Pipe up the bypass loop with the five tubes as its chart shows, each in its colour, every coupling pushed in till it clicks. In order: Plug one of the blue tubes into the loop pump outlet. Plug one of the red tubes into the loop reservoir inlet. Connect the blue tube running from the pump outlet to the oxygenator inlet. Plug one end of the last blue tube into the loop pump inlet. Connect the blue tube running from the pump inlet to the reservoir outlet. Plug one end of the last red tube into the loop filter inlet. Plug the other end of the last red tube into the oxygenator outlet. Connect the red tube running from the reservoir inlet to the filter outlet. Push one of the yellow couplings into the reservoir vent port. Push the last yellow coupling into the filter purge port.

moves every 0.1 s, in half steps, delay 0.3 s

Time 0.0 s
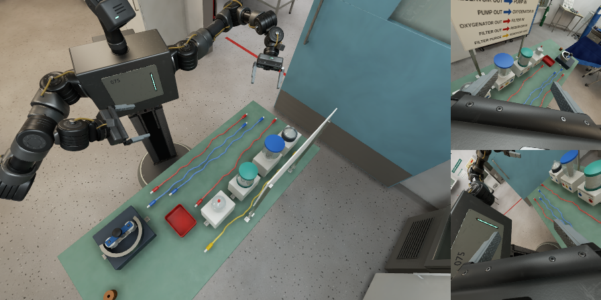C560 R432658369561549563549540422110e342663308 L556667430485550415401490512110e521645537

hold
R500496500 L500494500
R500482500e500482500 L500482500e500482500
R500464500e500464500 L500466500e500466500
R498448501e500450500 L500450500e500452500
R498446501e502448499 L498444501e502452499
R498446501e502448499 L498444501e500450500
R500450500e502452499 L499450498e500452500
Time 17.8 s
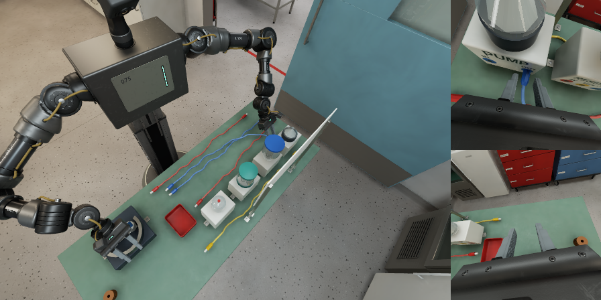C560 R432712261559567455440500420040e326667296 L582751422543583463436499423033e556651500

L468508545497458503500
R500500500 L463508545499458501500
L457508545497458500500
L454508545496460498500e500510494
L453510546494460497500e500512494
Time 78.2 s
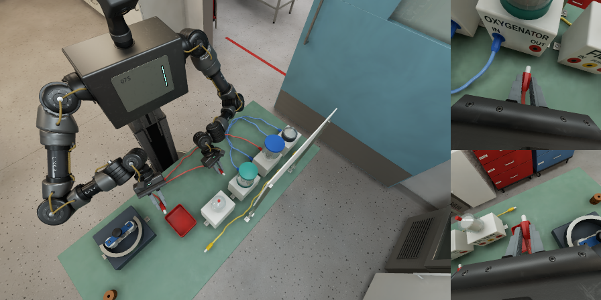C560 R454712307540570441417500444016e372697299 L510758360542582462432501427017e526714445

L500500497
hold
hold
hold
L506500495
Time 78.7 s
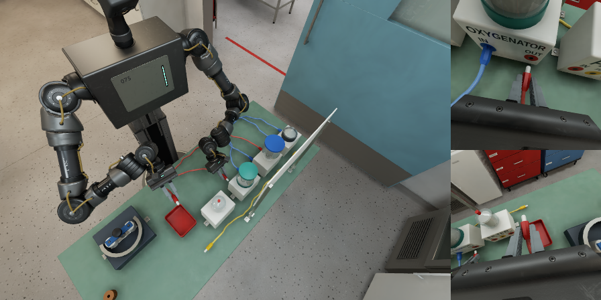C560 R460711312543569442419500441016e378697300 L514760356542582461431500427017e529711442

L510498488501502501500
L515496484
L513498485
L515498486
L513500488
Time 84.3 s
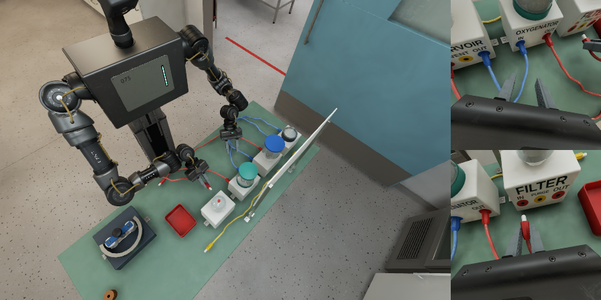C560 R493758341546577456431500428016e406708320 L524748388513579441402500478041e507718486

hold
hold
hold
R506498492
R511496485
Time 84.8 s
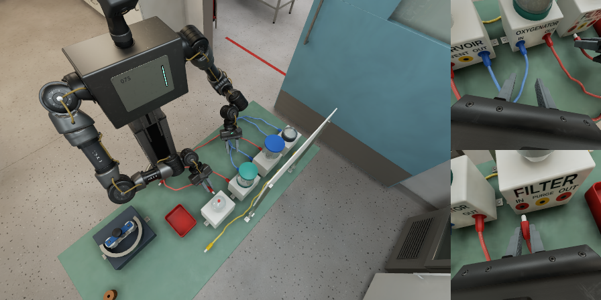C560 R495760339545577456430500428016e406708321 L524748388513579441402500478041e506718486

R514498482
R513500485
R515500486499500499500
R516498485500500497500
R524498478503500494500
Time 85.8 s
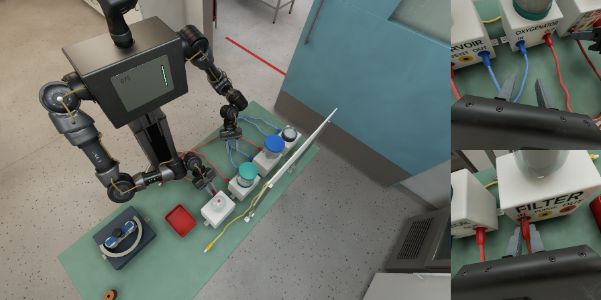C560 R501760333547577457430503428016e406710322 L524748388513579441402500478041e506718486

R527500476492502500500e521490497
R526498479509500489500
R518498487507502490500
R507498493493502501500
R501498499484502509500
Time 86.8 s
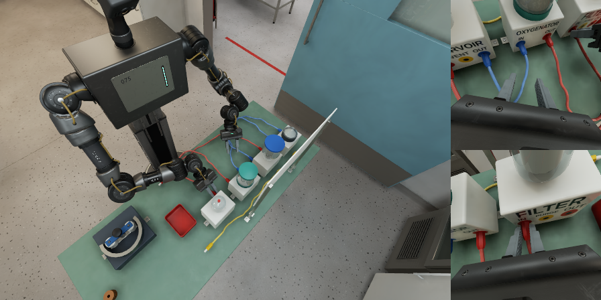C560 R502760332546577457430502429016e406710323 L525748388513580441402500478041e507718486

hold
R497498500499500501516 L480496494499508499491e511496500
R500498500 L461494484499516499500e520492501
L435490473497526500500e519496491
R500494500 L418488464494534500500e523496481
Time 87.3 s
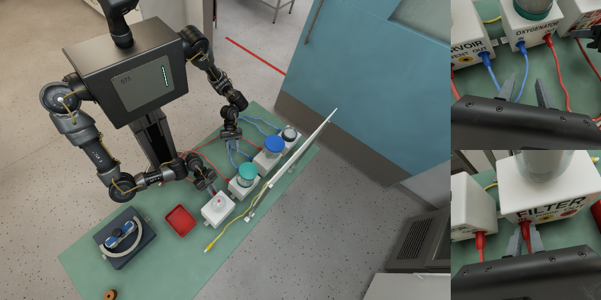C560 R502760332546577456430501429016e407710323 L524748388513579441402500478041e507718486

R494478503 L398488457496540501500e527502467
R486458505500500497500 L393490454497540500500e537500452
R472434493497498494500 L385490451499538501500e540502431
R457426471495496491508 L383492450501534501500e549498414
R446436438489494488500 L382494448503530500500e556492389
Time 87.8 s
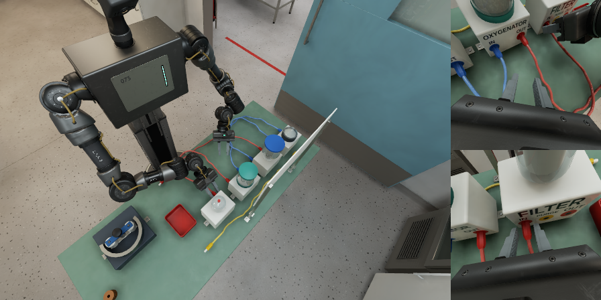C560 R501757333546577455430500428032e406709322 L507746381499578437400500502032e513717480

R442460410486492485500 L385498448507526499500e558484368
R438474394485492484500 L385502448507524499500e550480351
R437472393486494485500 L386504450507522499500e535474340
R432470397488498487500 L387512454507520499500e512476350
R429466402491502490500 L386518458506520497500e476492373
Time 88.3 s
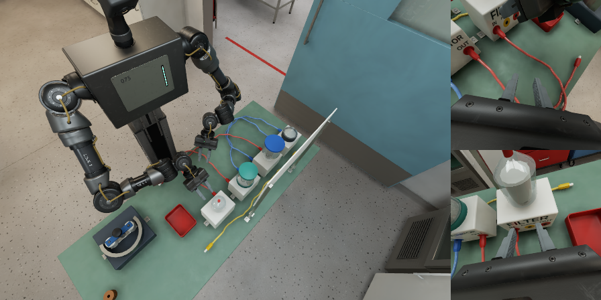C560 R491744321554569452433501425040e394697302 L480745369484579441404500527032e524716454

R423462405493506493500 L383524464504520499500e440512411
R420460410495512494500 L384528468503520500500
R417454413496514496500 L385534472503520500500
R416454417496516498500 L391538475500520500500
R417452419497514500500 L412532481499516501500
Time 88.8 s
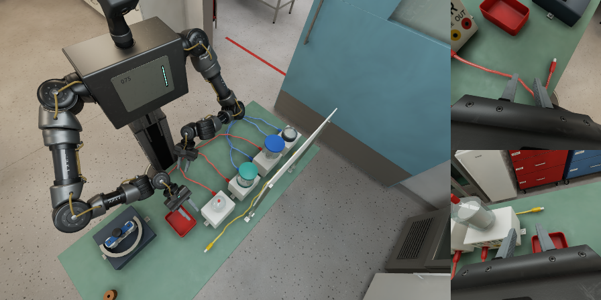C560 R474737297560560447433501426040e379677286 L453749359476582448409500542032e517715428

R417452419500512500500 L435524486499512501500
R419450417 L465512491
R417450419501504501500 L485506498
R419448420501498504500
R423448424504494504500
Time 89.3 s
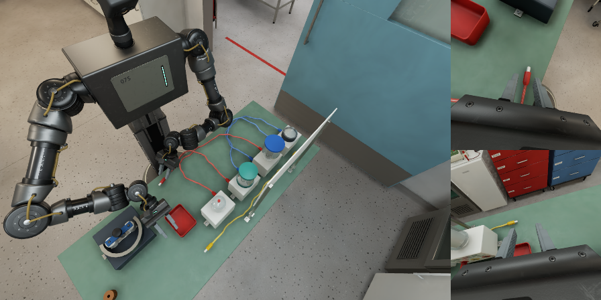C560 R455726278555558440425501433040e355665283 L432756354469582452415500553032e506719424

R423446424505490506500
R425450427505488506500
R437458441504488504500 L499500501
R452468454503490503500
R474482475
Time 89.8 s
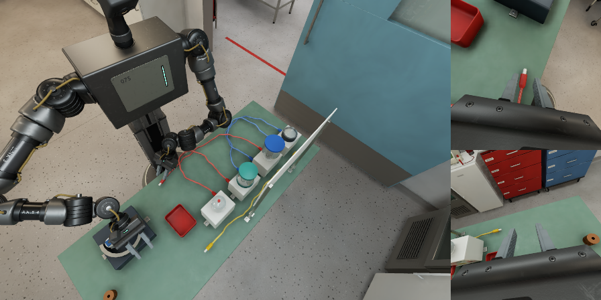C560 R438714261555560442427501431040e337651286 L431756353469582452416500554032e506719424

hold
hold
R501500501
hold
L499508499
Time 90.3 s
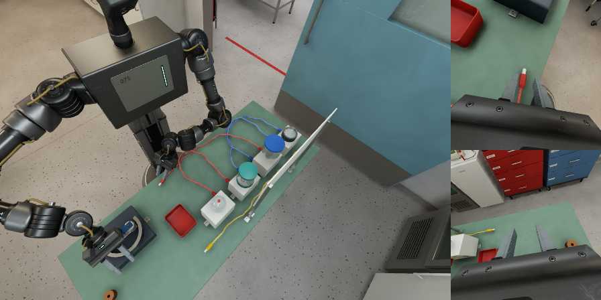C560 R428708252557563447432501427040e326644290 L431757354469582452416500554032e506719424

L499522496
L500536494500498500500
L502542493
L503544494
L502540496
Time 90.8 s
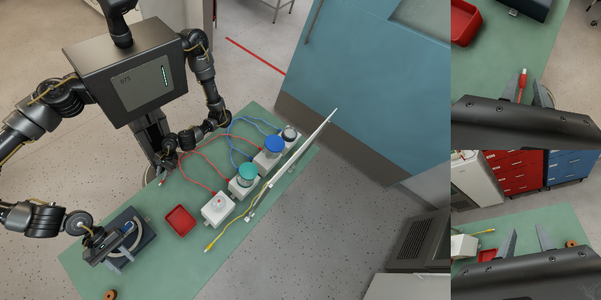C560 R428708252557563447432501427040e326644290 L431759353469582452416500554032e506719425

L501530499
hold
hold
hold
L500500500499500499469
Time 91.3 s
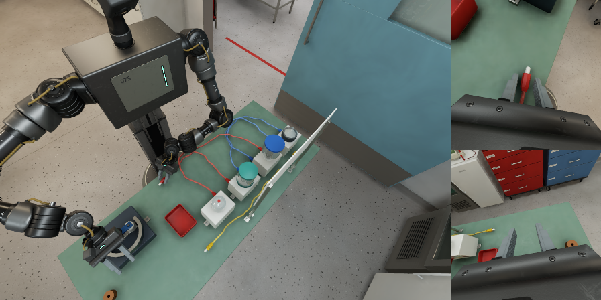C560 R428708252557563447432501427040e326644290 L431768352470582452415500553032e508719425

hold
L500500500500500500500
hold
hold
hold
hold
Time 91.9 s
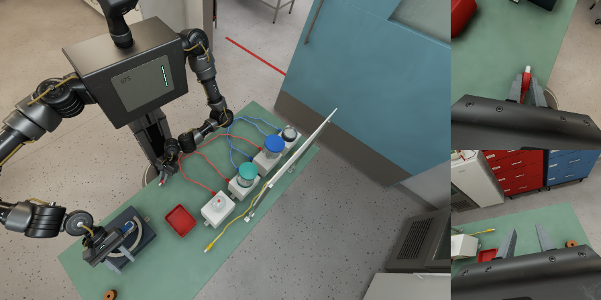C560 R428708252557563447432501427040e326644290 L431768352470582451415500553017e508719425

hold
L500476500e493504504
L503452497500496500500
L517436489499484501500
L532438482499470501500
L543454476500462500500
L546466474499458499500
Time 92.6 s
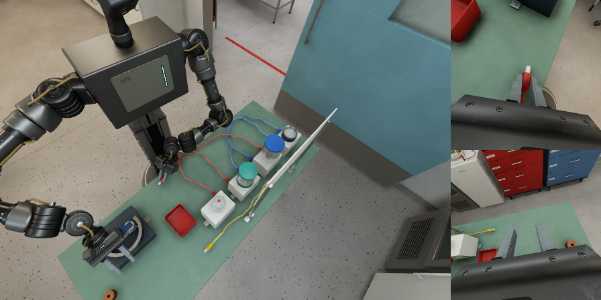C560 R428708252557563447432501427040e326644290 L432761351471582450413500550016e506719426

L551480472499456499500
L552482471497454500500
L555486468499454501500
L557488470500456500500
L557492470501456499500
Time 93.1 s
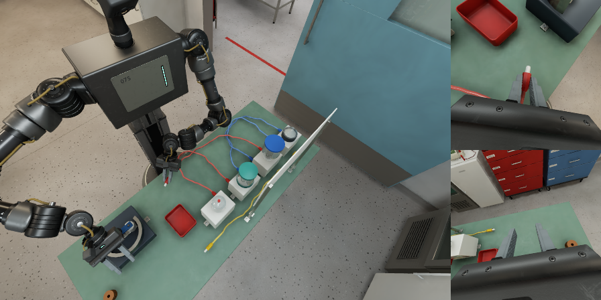C560 R428708252557563447432501427040e326644290 L443753345489581443402500519016e507719425

L559494470501456499500
L557496470500456500500
L557500470500456500500
L551502472500456500500
L549504474501456499500
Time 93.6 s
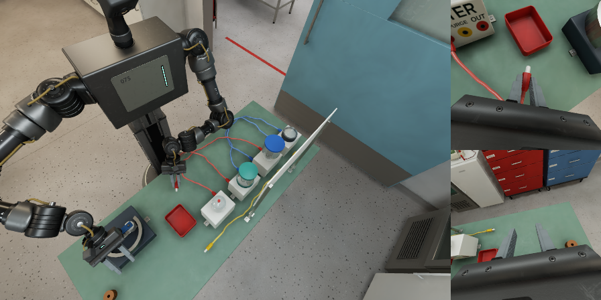C560 R428708252557563447432501427040e326644290 L456752338510581443401500483016e509716420

L545506475500458500500
L543508476500456500500
L542510475500456500500
L541514476500458500500
L542520472500464500500
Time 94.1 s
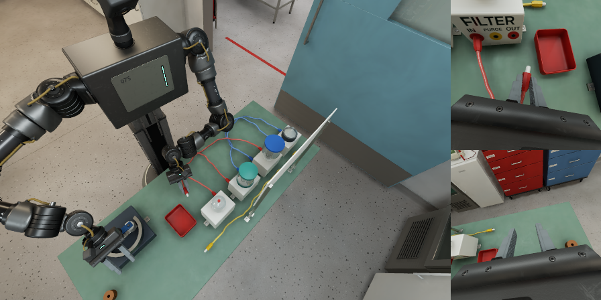C560 R428708252557563447432501427040e326644290 L468753332529582450413500450016e508713413

L545528469500470500500
L542530466500482500500
L537526469500492500500
L524514478
L510506491
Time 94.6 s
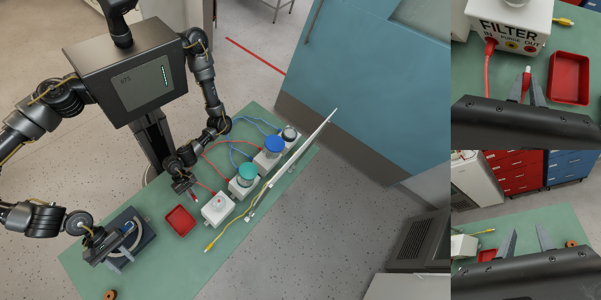C560 R428708252557563447432501427040e326644290 L478758325541582460430500428016e505711406

hold
L500500500
hold
hold
L505500493
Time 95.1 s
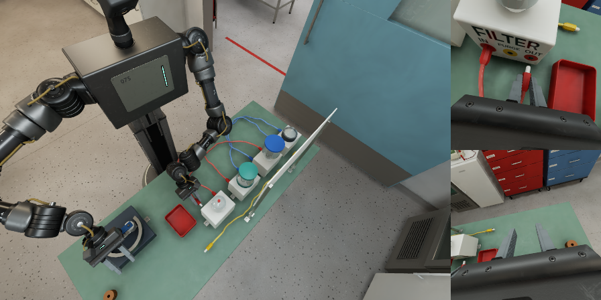C560 R428708252557563447432501427040e326644290 L481760322541582460431500428016e505710406

L510500488
L515498484
L515498486
L515500486
L515500486499498501500
L524500478497498503500
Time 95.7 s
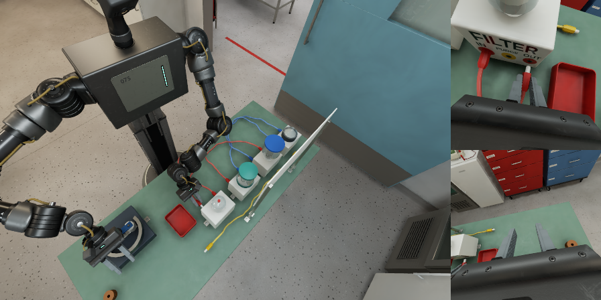C560 R428708252557563447432501427040e326644290 L483760320541582460431500428016e505710404

L532500470491500505500
L535500468484500509500e521498511
L534500469481500512500e526500517
L534500469490498498500
L532502470502498485500
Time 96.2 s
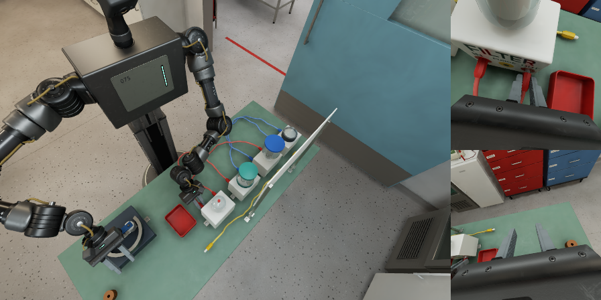C560 R428708252557563447432501427040e326644290 L486760317539582459431497428016e506710405

L528500474500498492500
L527500476488498508500
L521498484491498508500
R506504495 L512498492502498493500
L504498496509498483500
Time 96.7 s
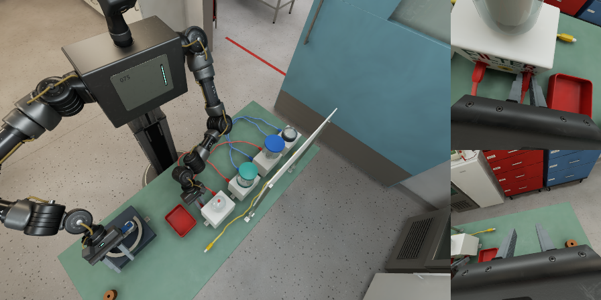C560 R427707253557562447432501427040e326645290 L487760316538582457430495428016e506711406

R503504494 L501498501511498485500
L499498501
hold
hold
R524512505501492501514 L500498500499500499516
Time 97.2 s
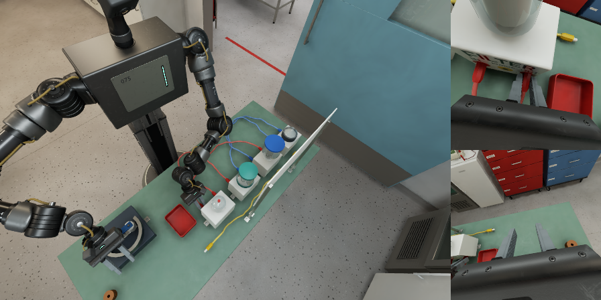C560 R428708251557563447432501427040e326645290 L487760316540582460431499428016e505710404

R548526508504482504500 L501500499
R580546513505472509500e571514465
R598556518507466510500 L501496501
R611566526507462513500 L497478506
R612570533508460514500 L491456514500502500500
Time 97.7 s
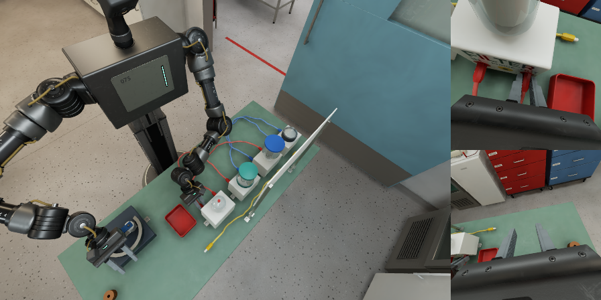C560 R433711253559565452437501422052e332646287 L487760316541582460431500428029e505709403

R603572541509460519500 L485436522499510499500
R594572549509460522500 L487432531496522496508
R588572552508462523500 L496450531493532495500
R590574553505462523500 L506472530492540494500
R594576547503462521500e640518502 L510490529490542493500
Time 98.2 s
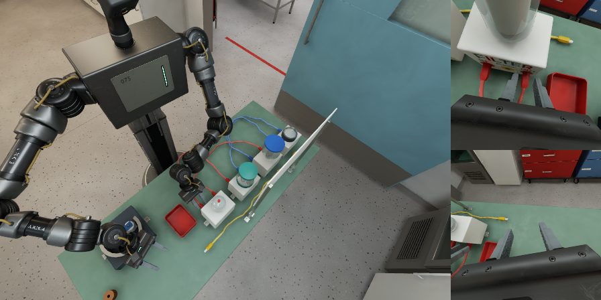C560 R456725258563573473461500408054e353652280 L485753318540582459429500429032e506710405

R596578537502460517500 L512492527489544494500
R601576524501460513500 L513488532490544495500
R595576518501460510500 L514486539492544497500
R582562512498466507500 L518482546492544497500e569484575
R559548508498474504500 L522478553490544498500e572478581
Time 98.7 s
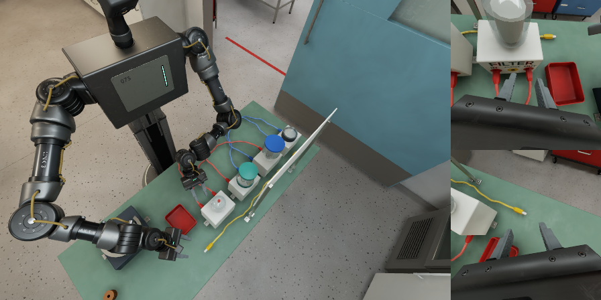C560 R480745270554584497495500400054e391658281 L486746325528576441410499457040e522709418

R534526504499486501500 L526474558492544500500
R514510501 L526472561492544500500
L524472562492544500500
L524474562493544501500
L523478560494544500500
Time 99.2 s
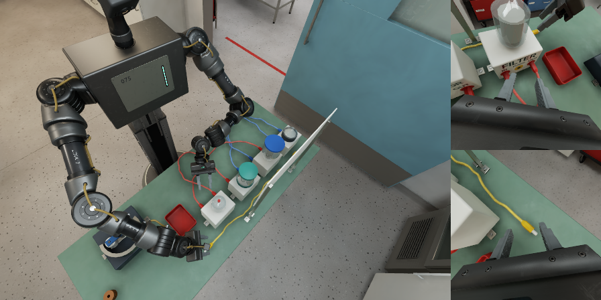C560 R495757273549587509517500401054e411664289 L491741337506571430400500491040e538703436

L526480561496544501500
L524486559496544501500
L523488558499544501500
L520492555500544500500
L518494552500542500500
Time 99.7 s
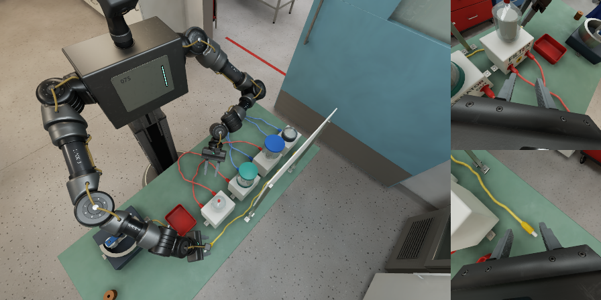C560 R495757272549587508517500401054e411664289 L496735351480567428404500526040e551691454

L515498543500536500500
L511500533500528500500
L506502519501516501500
hold
L499500501500502500500
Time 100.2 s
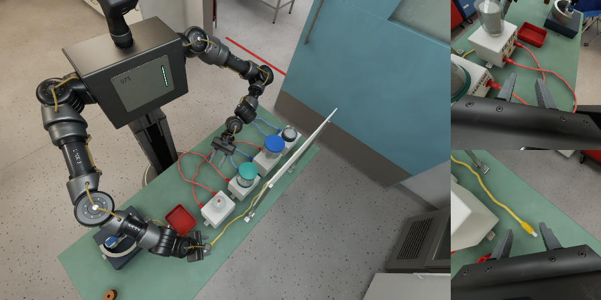C560 R495757272549587508517500401054e411664289 L501734362460567437416500554040e557682462

hold
hold
hold
R503510500500492500491
R503520500499486501500
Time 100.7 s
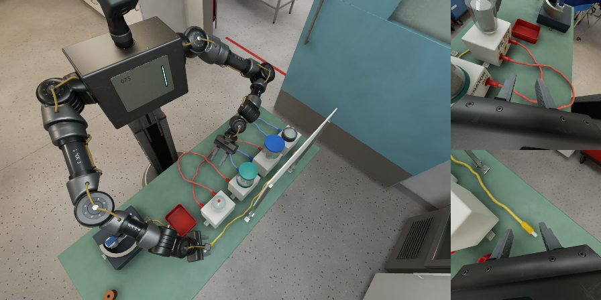C560 R495757272549587508517500401054e411664289 L501734365455567440420500560040e558680463

R504536499499480501500
R506544497500480500500
R504548499500486500500
R503542497
R501528499
R499512499500500500500
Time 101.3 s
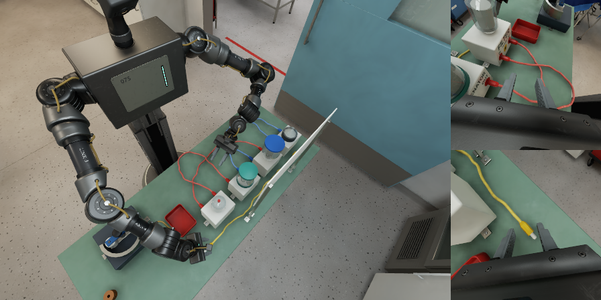C560 R496764272548587514529500404045e420670295 L501734365455567440420500560040e558680463

R500502500
R500500500500500500460
R500500500500500500460
R500500500500500500460
R499500499500500500463
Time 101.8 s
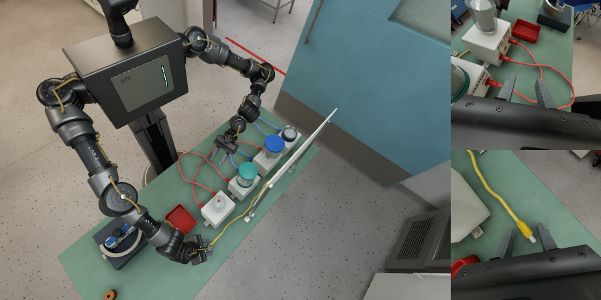C560 R496768272547587515530500405045e423673299 L501734365455567440420500560040e558680463

hold
hold
R500500500
hold
hold
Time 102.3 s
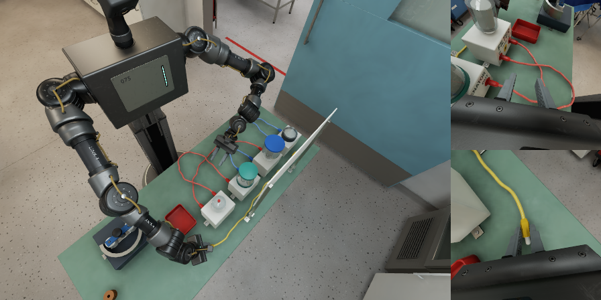C560 R496768272547587515530500405016e423673299 L501734365455567440420500560040e558680463

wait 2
R497478503
R493454507
R481420518
R467404533500498500500
R451402550
R439416567501496501500
R429440582500494503500
R423462590500492503500
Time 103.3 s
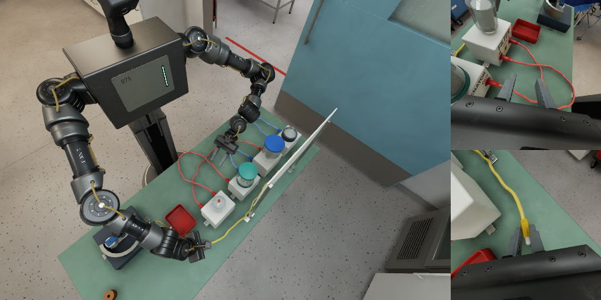C560 R492754276547587514530499405016e407659285 L501734365455567440420500560040e558680463

R418488597501490504500
R417506598501488504500
R416516601500486506500
R418520600500488506500
R421522600500488506500
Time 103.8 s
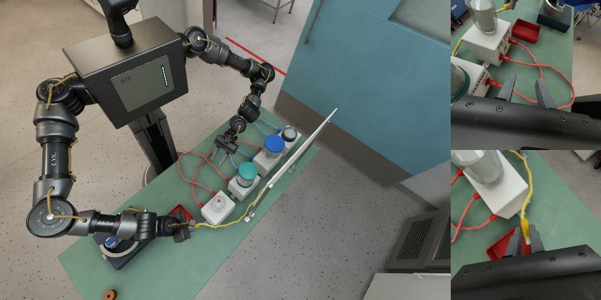C560 R477743293545588515534499406016e390653279 L501734365455567440420500560040e558680463

R418526597500486506500e467520503
R418540589498484504500e470528506
R420556576498482504500e471540510
R434574558500484503500e475552515
R449578539500486503500
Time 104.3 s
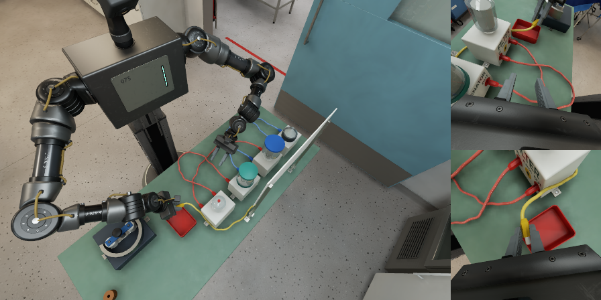C560 R456749318539590519544500410016e378658279 L501734365455567440420500560040e558680463

R469574520
R487558509500496500514
R497534503
hold
hold
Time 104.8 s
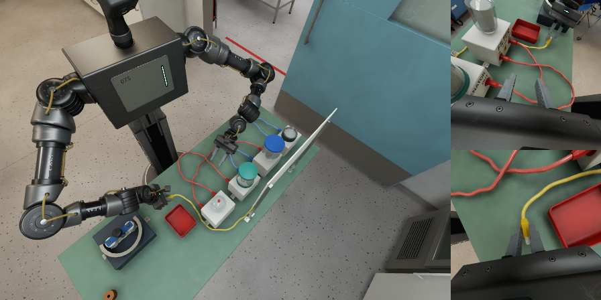C560 R444765328535591522553500415016e375670283 L501734365455567440420500560040e558680463

R499500499499500501519
hold
hold
hold
R500496500
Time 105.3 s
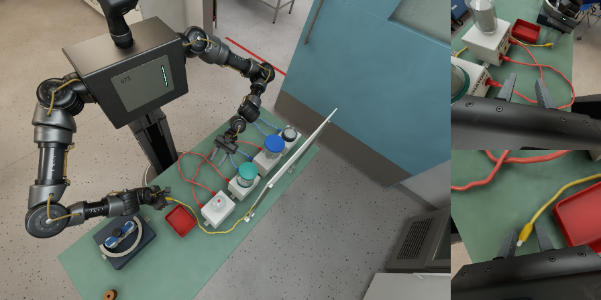C560 R443768328535591522554500416050e375671283 L501734365455567440420500560040e558680463

R499480499
R494460497
R492434494
R489418494
R490420495
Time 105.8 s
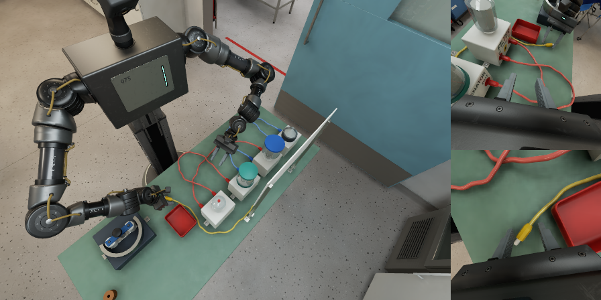C560 R443766328535591522554500416050e374669282 L501734365455567440420500560040e558680463

R492440497e488456487
R494466497e495470491
hold
hold
hold
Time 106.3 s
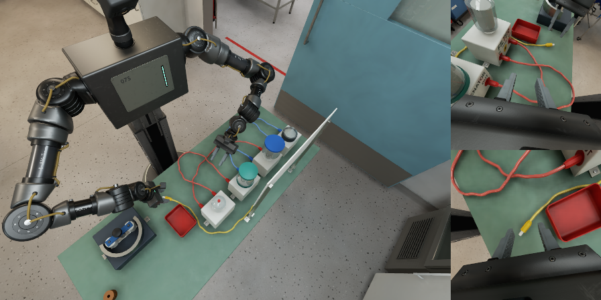C560 R441750327535591522553500416050e371658279 L501734365455567440420500560040e558680463

R501494483500506497490 L482506486500504500500
R499486463503514494500 L462516470500508500500
R497476435505526493500 L434528449500514500500
R495470418505534490500 L415536437500520500500
R496466406505540490500 L400536432501528499500e467538378
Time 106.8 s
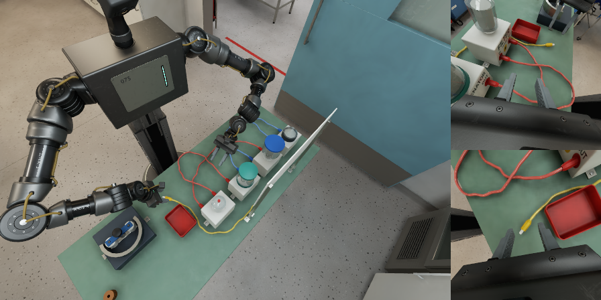C560 R441749325536591521552499414043e368657279 L500735364454567441421500561040e557682459

R497462402503542489500 L397534435504534496500
R501456404503540489500 L403526445506540492500
R505450408502540487500 L411520457507542490500
R504442410502540487500 L418514464508542488500
R500438408500542489500e456468508 L421514467508540488500
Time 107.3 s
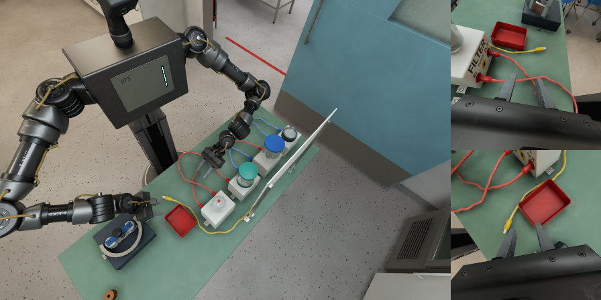C560 R440741305548587512525500403040e353651280 L479743349444568452435500576040e549690432

R484436403500540492500e454460509 L420518463508540485500
R469438398500538494500 L415526458508542485500
R459440396500538497500 L413536450505540485500
R456444399499536499500 L415544445503536486500
R464452416499530499500 L428542452500526489500
